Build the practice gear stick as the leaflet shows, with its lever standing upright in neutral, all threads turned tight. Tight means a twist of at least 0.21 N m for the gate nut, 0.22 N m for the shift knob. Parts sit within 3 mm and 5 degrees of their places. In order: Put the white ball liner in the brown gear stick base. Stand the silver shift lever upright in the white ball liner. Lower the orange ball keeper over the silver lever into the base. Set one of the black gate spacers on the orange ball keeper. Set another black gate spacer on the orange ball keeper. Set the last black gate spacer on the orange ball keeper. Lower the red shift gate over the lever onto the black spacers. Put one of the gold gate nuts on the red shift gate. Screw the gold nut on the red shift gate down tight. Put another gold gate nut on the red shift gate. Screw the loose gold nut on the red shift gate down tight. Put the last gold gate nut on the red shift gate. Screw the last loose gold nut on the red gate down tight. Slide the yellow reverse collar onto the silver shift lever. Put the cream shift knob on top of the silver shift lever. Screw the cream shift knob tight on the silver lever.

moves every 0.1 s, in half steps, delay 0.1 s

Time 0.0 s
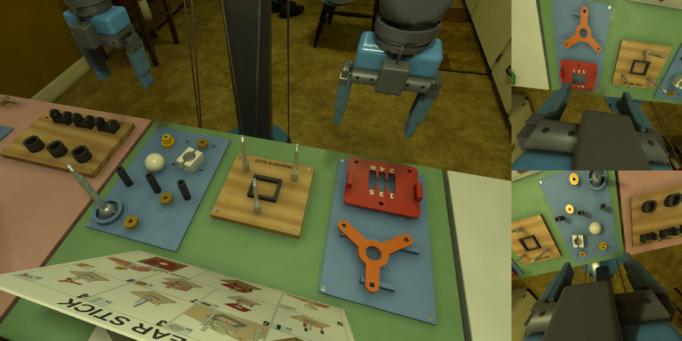C551 R432580375500600500406500534094e423547450 L543580336500600500406500534094e528545410

hold
R500496500 L500496500
R500488500e500488500 L500488500e500488500
R500482500e500482500 L500482500e500482500
Re500488500 Le498488501
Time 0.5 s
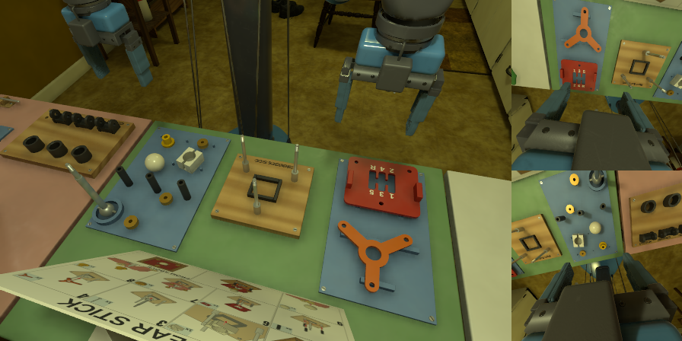C551 R432578375500600500406500534094e423546450 L543578335500600500406500534094e528544410

L500498503
hold
R500498500
hold
hold
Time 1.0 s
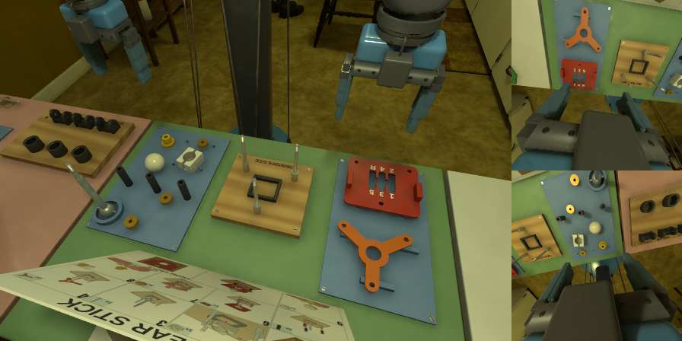C551 R432578375500600500406500534094e423544450 L543578336500600500406500534094e528543410

hold
B501502500
B504509501
B509519503
B515530505
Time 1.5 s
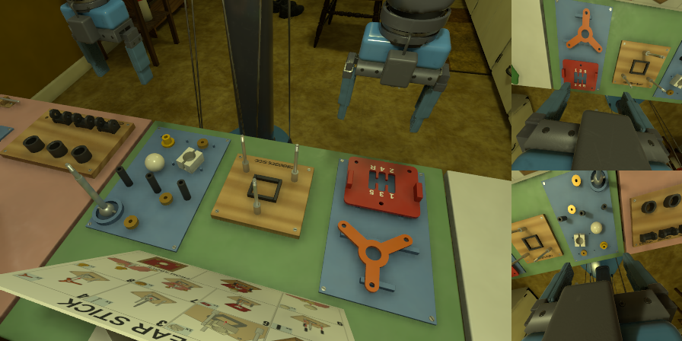C551 R434577373501600499406501533094e426544447 L546577334501600499406501534094e531543408

B520540506
B524549507
B526554508
B527556509
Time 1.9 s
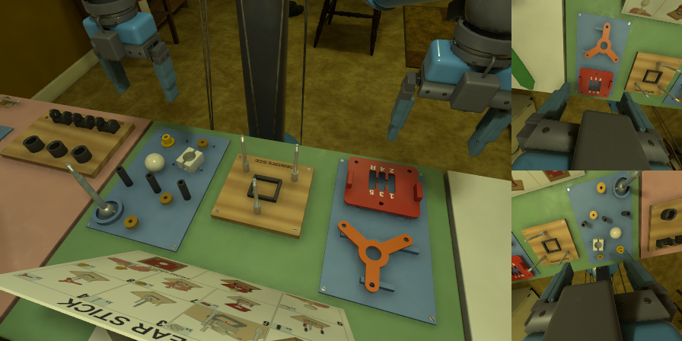C551 R451578357500600500405500532094e438544435 L563577320500600500405500532094e543543397

B526555508
B525553508
B523548507
B520541506
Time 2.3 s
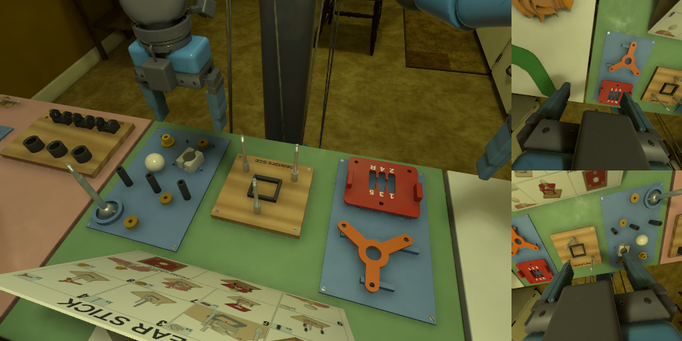C551 R473578337500600500404500529094e458544415 L586578303500600500404500529094e565543379

B516533505
B511522504
B505511502
hold
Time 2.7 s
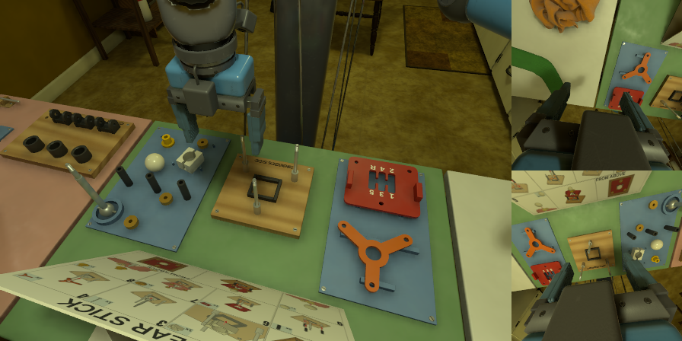C551 R486578326500600500404499528094e471544402 L599579294499600500404499528094e578543369

hold
hold
hold
hold
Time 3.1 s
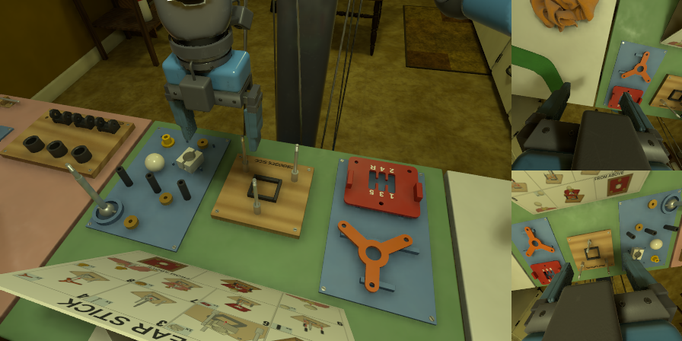C551 R484577328500600500404500528094e471544402 L597577296500600500404500528094e578543369

hold
hold
hold
hold
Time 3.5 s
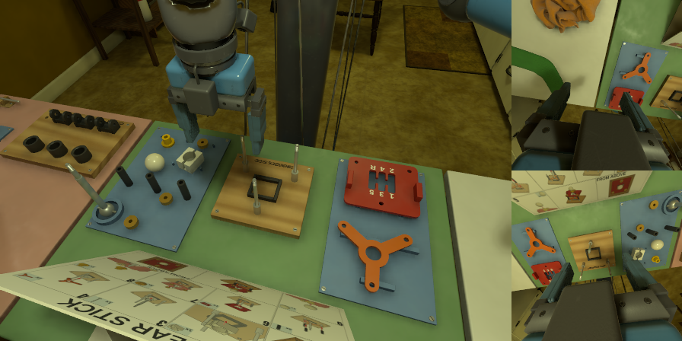C551 R485578327500600500404500528094e472544402 L599578295500600500404500528094e579543369

R489510513 L489512508500506500500
R484524522500502500500 L480530510500512500500
R476540535500506500500 L469550515500520500500
R466552545500508500500 L461564521500530500500
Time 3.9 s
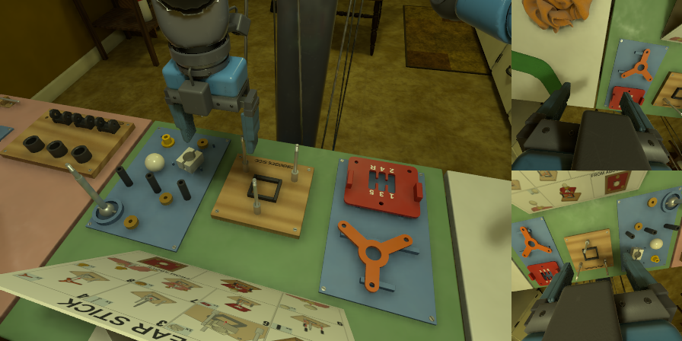C551 R482581331500600500404500529094e471545405 L595582296500600500406500534094e577544371

R456564559500510500500 L448580527500540500500
R449574569500510500464 L437592533500548500460
R444580573500512500500 L434598535498554501460
R444580573498514501500 L436598534498556501460
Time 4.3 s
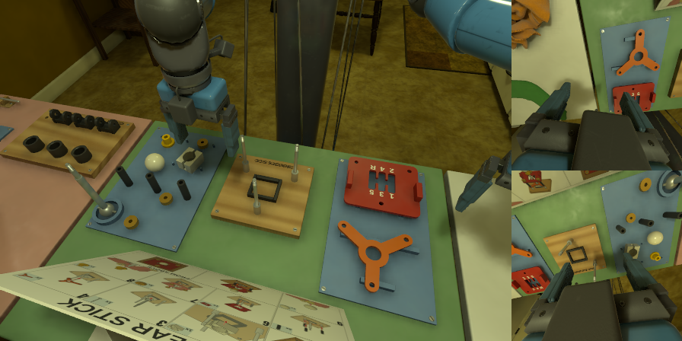C551 R472597344500600500407500536094e467549420 L583601303500600501422500563094e573547380

R445580571498514501500 L439596532500554500500
R449580569500514500500 L445590527500550500460
R451578565501512502500 L456576522498540501469
R454574560500510503500 L467560519498530501500
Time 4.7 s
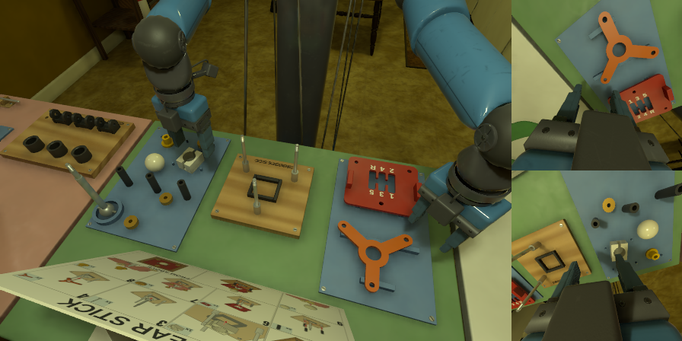C551 R461614360501600500411501546060e467549437 L570622309500600501453500588054e570548387

R463562549498508501500 L477542512498520501500
R472550537500508500500 L487528507500512500500
R482536526 L495514504500506500500
R491524514
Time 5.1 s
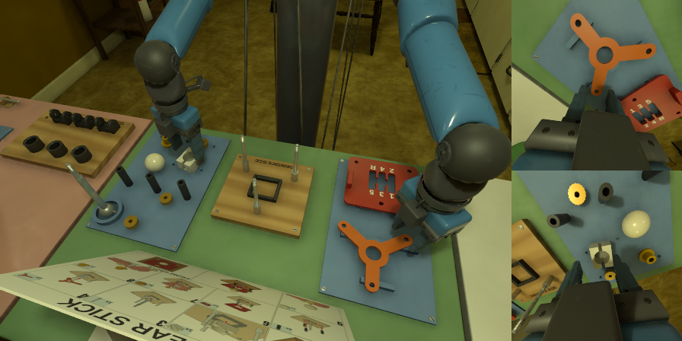C551 R453627369501600500414501552058e469549445 L566630312500600500465500594038e569549388

R495512506
R498502501500502500500
hold
hold
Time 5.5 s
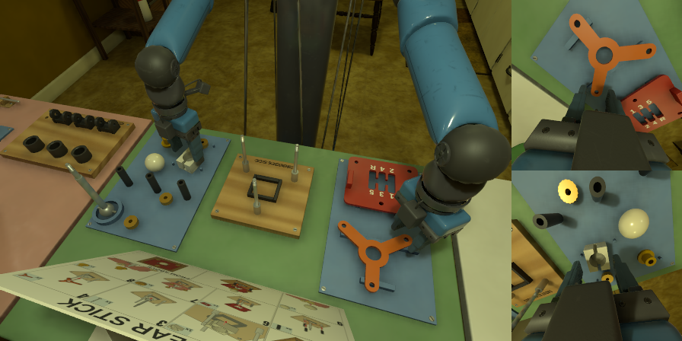C551 R452630371501600500415501553058e469549445 L566631312500600500465500594038e569549388

hold
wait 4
R502514499500498503500
R503530498500496503500
R503530498
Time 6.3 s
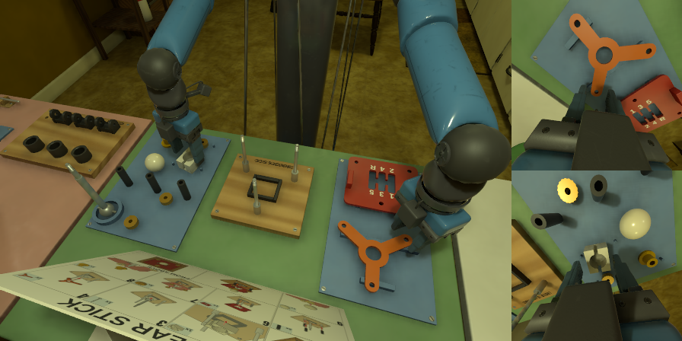C551 R452632370499600500414500552058e469549445 L566631312500600500465500594038e569549388

R500522500500498500476
R500514500
R500508500
hold
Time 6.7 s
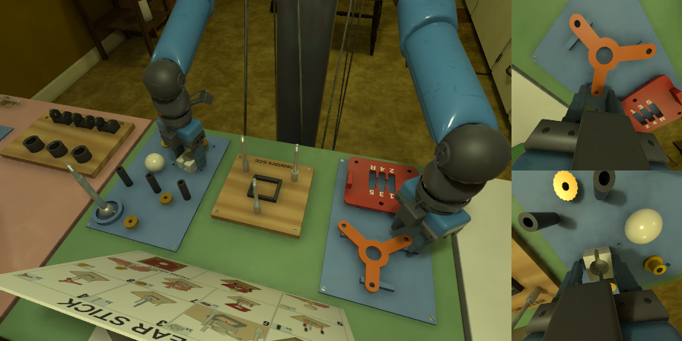C551 R453637370499600500414499550050e469549443 L566631312500600500465500594038e569549388

hold
hold
hold
R500482500500506500500
R502464499500514500500
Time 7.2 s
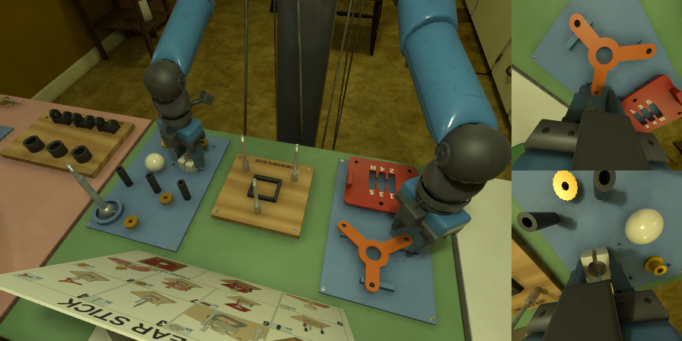C551 R453636370499600500414499551043e469549443 L566631312500600500465500594038e569549388

R507446493500522500500
R517436486500530500500
R532430472500542500500
R545432460500550500500
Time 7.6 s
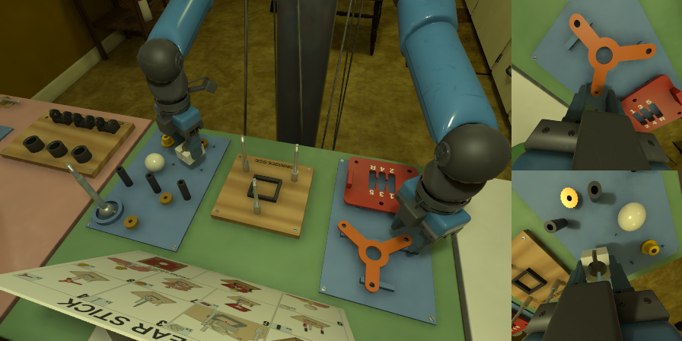C551 R455624368499600500426499567043e469549445 L566631312500600500465500594038e569549388

R561446444499556498500
R574464435500560497500
R586486435500562497500
R593506441499562498500
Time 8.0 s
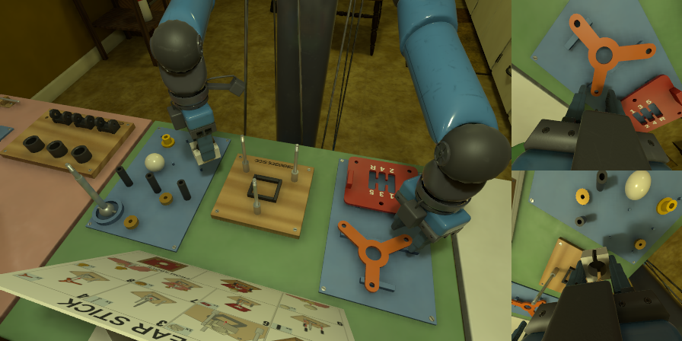C551 R469614356499600500461500592043e466550437 L566631312500600500465500594038e569549388

R597524453499562498500
R594536467499560498500
R583544482499552498500
R567544491499544498500
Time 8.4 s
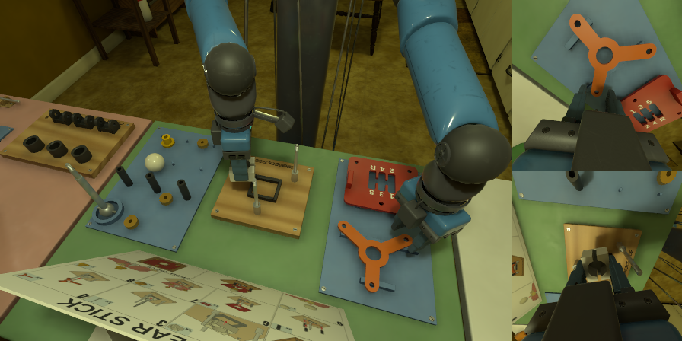C551 R490620346499600500506500600043e468549424 L566631312500600500465500594038e569549388

R549540497499532498500
R533534501499522498500
R517524503499512498500
R504512502
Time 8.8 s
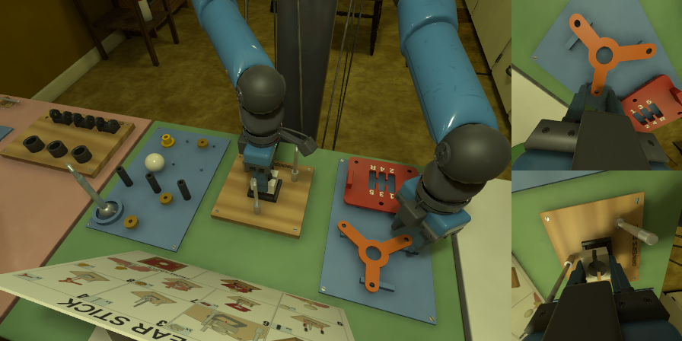C551 R500628346499600500528500596043e472548418 L566631312500600500465500594038e569549388

R500504500
hold
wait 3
R500502503
R496506505
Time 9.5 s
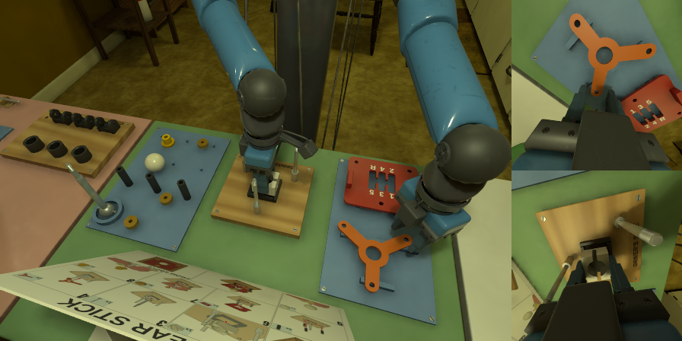C551 R500629346500600500529500596043e472548418 L566631312500600500465500594038e569549388

R495508506503500500500
R496508505
R498508501
R500508500
